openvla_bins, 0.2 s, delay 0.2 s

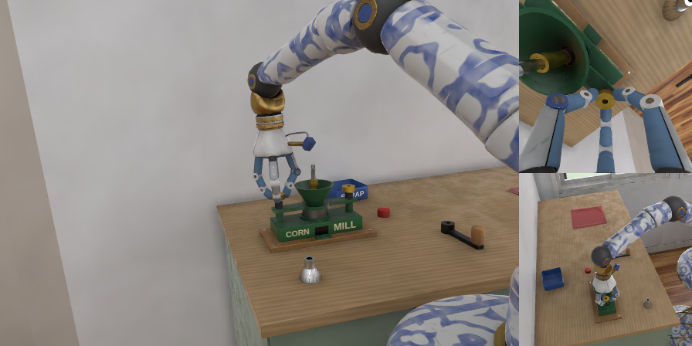R 41 47 890, 11 96 24, -89 20 -40, 23, tips 0 -20 146, 17 10 146, -16 10 146. Base. Camera 369, -8 -97 -23

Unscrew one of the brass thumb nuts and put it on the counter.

128 128 128 118 45 108 15 128 128 128 128 128 128 128 128 128 128 128 128
